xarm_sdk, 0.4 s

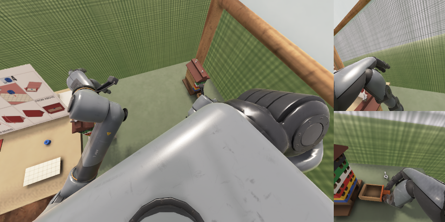R 242 -419 30, 45 -13 -88, -54 -83 -16, 2, tips 18 34 124, 25 59 125, 6 45 64, -14 43 56. L 507 40 282, 52 -22 -82, -82 -38 -42, 96, tips 17 13 122, 29 -106 123, 6 -107 125, -18 -107 121. Base. Camera 100 -34 642, 35 -24 -91, -57 -83 0
right.set_servo_cartesian([241.7, -419.0, 30.4, -170.0, -26.4, -37.8])
right.set_gripper_position(15)
right.move_thumb(18.0, 33.7, 123.8)
right.move_index(24.6, 59.0, 124.9)
right.move_middle(5.6, 44.8, 63.5)
right.move_ring(-13.6, 43.0, 56.4)
left.set_servo_cartesian([507.2, 39.6, 281.9, -153.1, -22.6, -76.1])
left.set_gripper_position(850)
left.move_thumb(16.9, 12.6, 122.0)
left.move_index(29.1, -106.0, 123.5)
left.move_middle(5.6, -106.9, 124.6)
left.move_ring(-18.0, -107.0, 121.0)
base.move(0.0, 0.0, 0.0)

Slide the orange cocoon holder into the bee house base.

right.set_servo_cartesian([244.9, -420.0, 29.1, -170.5, -27.6, -35.9])
right.set_gripper_position(0)
right.move_thumb(19.9, 40.7, 122.1)
right.move_index(24.1, 52.3, 122.6)
right.move_middle(5.6, 44.8, 64.5)
right.move_ring(-13.6, 43.0, 57.4)
left.set_servo_cartesian([507.3, 39.4, 281.9, -153.1, -22.6, -76.1])
